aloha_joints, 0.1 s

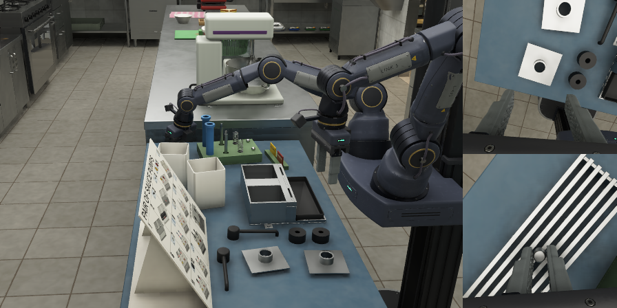R joints 5 72 -13 37 -21 56 46, 712 -339 32, 19 -20 -96, -72 -69 0, 13. L joints -1 -3 -14 108 -21 71 4, 340 352 271, 0 0 -100, 18 -98 0, 58. Torso joints 528. Base. Camera 668 1473 820, -8 -91 -40, -100 8 1
[-0.010, -0.045, -0.239, 1.886, -0.370, 1.237, 0.062, 0.53, 0.093, 1.263, -0.224, 0.648, -0.360, 0.982, 0.805, 0.12, 0.528, 0.000, 0.000, 0.000]

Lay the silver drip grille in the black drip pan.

[-0.010, -0.044, -0.239, 1.887, -0.370, 1.236, 0.062, 0.53, 0.088, 1.250, -0.224, 0.654, -0.360, 0.990, 0.804, 0.00, 0.528, 0.000, 0.000, 0.000]
